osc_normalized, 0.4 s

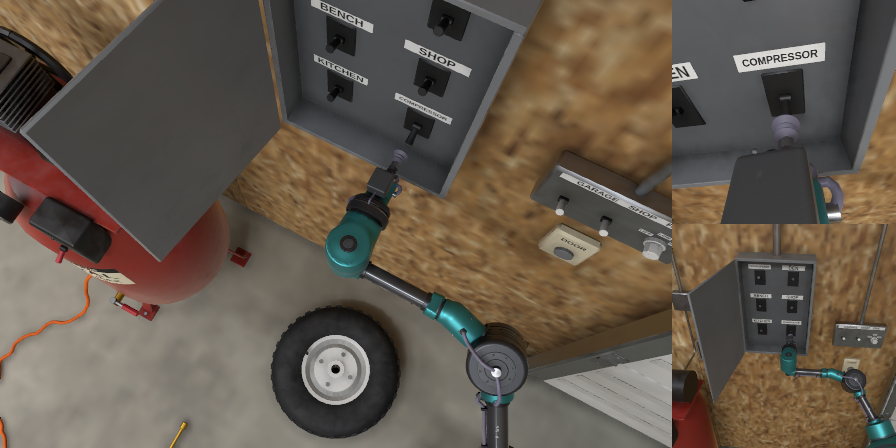R 474 -630 1290, 0 -100 0, -99 0 10, 40. Camera 373 -213 2178, 15 -28 -95, -88 -47 0

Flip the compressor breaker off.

[-0.003, 0.473, 0.027, 0.000, 0.000, 0.000, -1.00]
